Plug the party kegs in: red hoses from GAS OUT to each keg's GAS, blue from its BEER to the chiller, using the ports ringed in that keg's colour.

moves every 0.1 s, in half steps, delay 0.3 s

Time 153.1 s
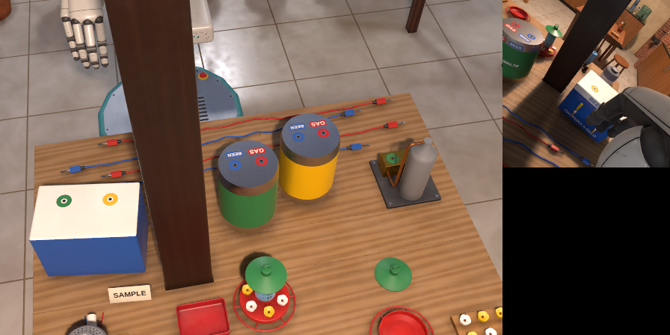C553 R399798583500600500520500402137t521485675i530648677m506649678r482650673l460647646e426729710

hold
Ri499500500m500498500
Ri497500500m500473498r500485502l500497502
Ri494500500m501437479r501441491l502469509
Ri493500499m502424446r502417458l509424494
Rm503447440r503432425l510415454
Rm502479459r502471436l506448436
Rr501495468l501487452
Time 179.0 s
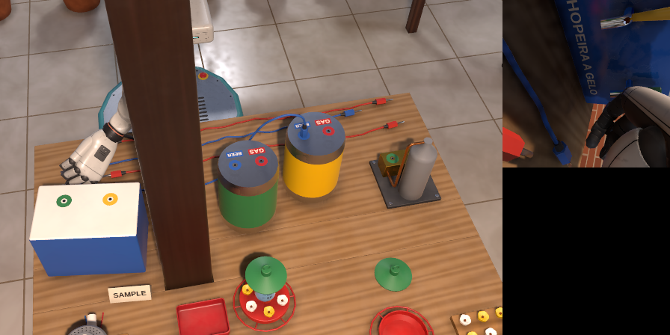C553 R372883526427567512484500401018t524539655i524595657m509562606r486557593l470555585e420764626

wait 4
R500498500
hold
hold
hold
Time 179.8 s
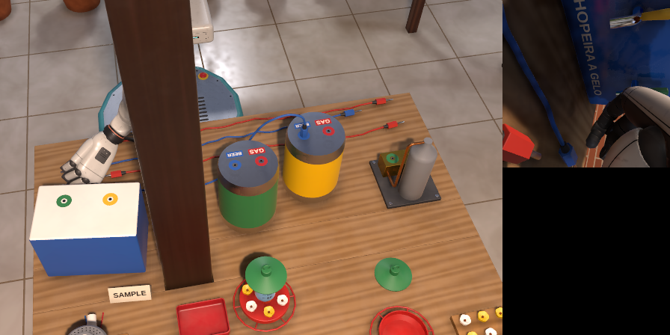C553 R372885526426567511485500401018t524539655i524595657m509562606r486557593l470555585e420765625

R499512503510500499500
R496524501518498496500
R496528499518498496500
R498524501514500498500
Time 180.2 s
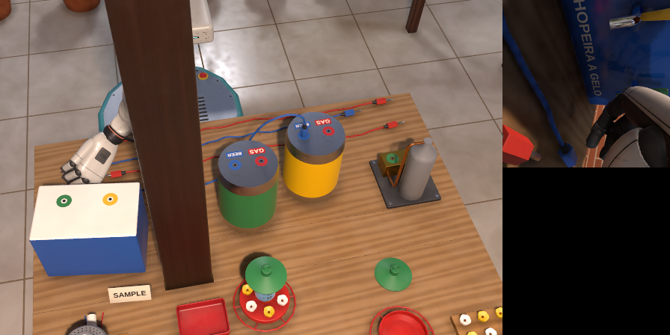C553 R372885526426567512485501401018t524539655i524595657m509562606r486557593l470555585e420765625

R501518502508500498500
R501510502
hold
hold
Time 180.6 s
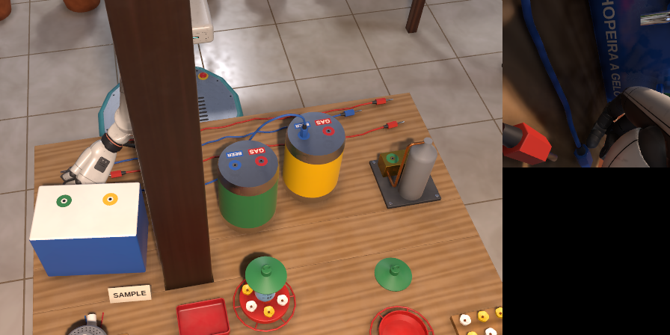C553 R371891526428566520485514402018t524539655i524595657m509562606r486557593l470555585e420769622

Rt500506500i500496500
hold
Ri500495500
Ri500495500
hold
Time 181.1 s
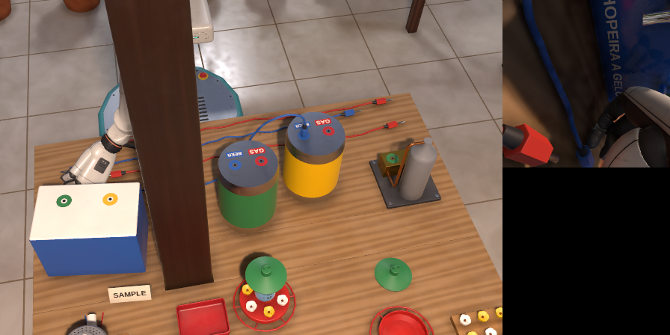C553 R371891525428567520485514402014t524542655i524593656m509562606r486557593l470555585e419770622

Rt500501500i500495500
Rt500502500
Rt500503500i500496500
Rt500501499i500497499
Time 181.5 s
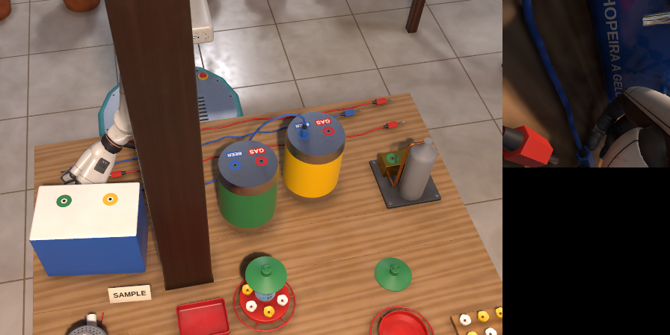C553 R371891525428567520485514402010t524545655i525590656m509561605r486557593l470555585e419770622

Rt501509496i502490496m500500497r500500497l501501497
Rt502517491i503482491m500499495r500500496l501501496
Rt503519491i504481490r500500496
R499500504492500502500t502518492i504482491m500500495r500500496l501501496
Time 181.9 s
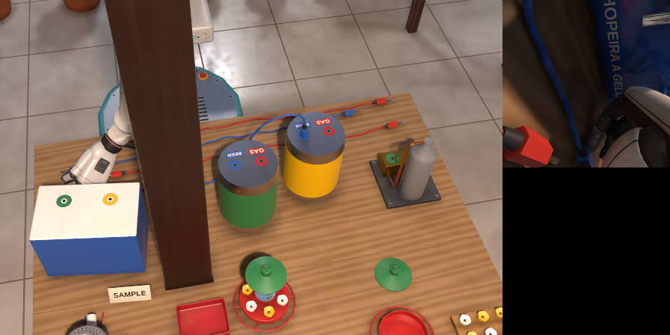C553 R372891525428567520486514402006t524547655i525587656m509561605r486557593l470555585e419770622

R498498507478500505500t501516493i503483492m500500495r500500496
R501498508472500505500t501514494i502485493m500500496r500501496l501501497
R500498506476500504500t501512495i501487494m500500496r500501496l500501497
R501502502488500502500t500510496i501490495m500500496r499501496l500501497
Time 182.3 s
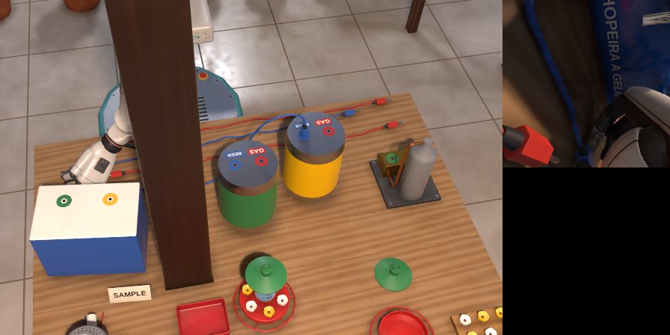C553 R371891525428567518485511402004t525548654i527585656m509561600r486557588l470557580e420770622

R500506500502500499500t500507497i501492496m500500496r499501496l500501497
R500508500508500499500t501514494i503486493m500501497r499502498l500501498
R499508503506500500500t504522489i505478487m500502498
R499508504504500499500t504524488i505477486r500502499l500500499
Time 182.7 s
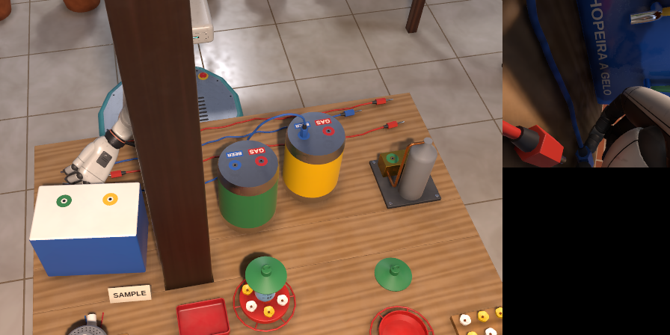C553 R371891526426567508485496401004t524548654i525585656m509561593r486558583l470558575e420768623

Rt505525487i505475485m500502499r500502498
Rm500501499l500500499
Rm500501499
R499508504
